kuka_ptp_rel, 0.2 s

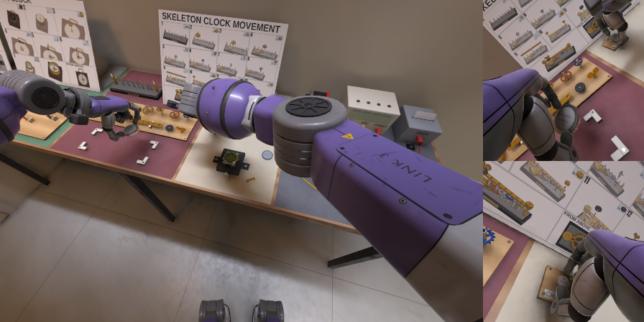R joints 96 -13 -99 38 -141 68 -89, 636 80 816, 4 -2 -100, 92 -39 4, 10, tips 18 29 106, 18 65 107, 6 44 74, -10 40 66. L joints 92 70 -81 94 81 -41 0, 545 329 888, 0 0 -100, -91 42 0, 24, tips 16 -20 107, 17 -73 108, 6 -45 63, -10 -43 56. Torso joints 436. Base. Camera 155 0 1307, 56 0 -83, 0 -100 0

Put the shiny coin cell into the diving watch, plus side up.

R: GRIP(5.7)
R: SET_thumb({thumb_x 0.0, thumb_y 4.1, thumb_z 0.0})
R: SET_index({index_x 0.0, index_y -3.6, index_z 0.0})
L: GRIP(9.2)
